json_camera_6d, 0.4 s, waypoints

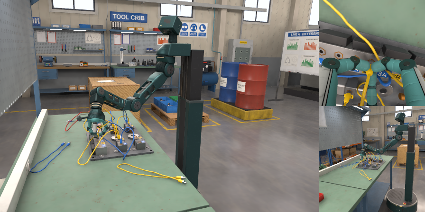R -345 171 1342, -2 97 23, -7 -23 97, 7, tips 0 -13 136, 7 4 136, -13 8 136. Base. Camera 1414, 2 -97 -24
{"arm": {"position": [-0.345, 0.171, 1.342], "rotation": [-0.997, -0.007, -0.071, -0.067, -0.234, 0.970], "gripper": 0.007, "thumb": [0.000, -0.013, 0.136], "index": [0.007, 0.004, 0.136], "middle": [-0.013, 0.008, 0.136]}, "base": [0.000, 0.000, 0.000]}

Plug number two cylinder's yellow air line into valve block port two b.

{"arm": {"position": [-0.344, 0.194, 1.350], "rotation": [-0.998, 0.016, -0.065, -0.067, -0.258, 0.964], "gripper": 0.009, "thumb": [0.000, 0.007, 0.120], "index": [-0.017, -0.010, 0.111], "middle": [0.011, -0.006, 0.113]}, "base": [0.000, 0.000, 0.000]}
